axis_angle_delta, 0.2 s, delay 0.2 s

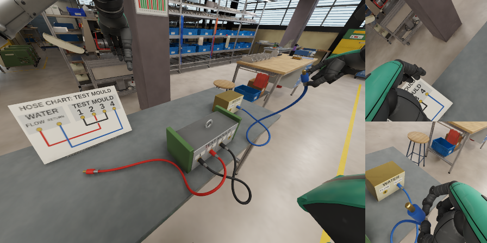R 373 -587 1168, 30 27 -92, 68 -74 0, 1, tips 16 34 107, 23 56 110, 6 45 62, -10 43 55, -22 42 50. L 608 -17 1212, 0 0 -100, -100 0 0, 96, tips 15 12 123, 21 -106 124, 4 -106 125, -13 -107 122, -28 -104 102. Base. Camera 132 -28 1314, 73 -30 -62, -34 -94 4

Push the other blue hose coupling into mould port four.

right position: 0.5 -0.2 -0.3; rotation: 0.32 0.95 0.00 0.4; gripper: 0.0; thumb: 0.2 1.1 -0.5; index: -0.3 -1.0 -0.7; middle: 0.0 0.0 0.0; ring: 0.0 0.0 0.1; little: 0.0 0.0 0.0
left position: 0.5 -0.3 -0.3; rotation: 0.37 0.93 0.01 0.3
base: -0.1 0.2 -0.7
